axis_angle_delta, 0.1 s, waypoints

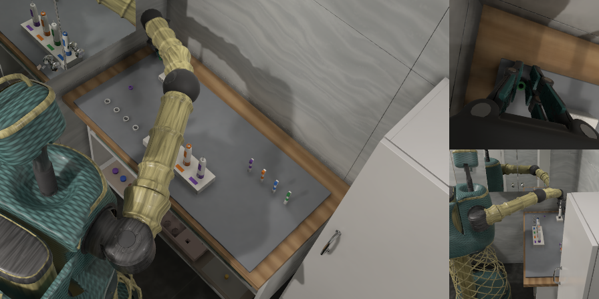R 969 212 37, 29 -9 -95, -29 -96 0, 16. Base. Camera -406 -568 1688, 54 17 -82, 47 -88 13

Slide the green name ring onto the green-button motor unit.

position: -0.1 -0.3 3.8; rotation: -0.05 -0.30 0.95 0.6; gripper: 0.0
base: 0.0 0.0 0.0
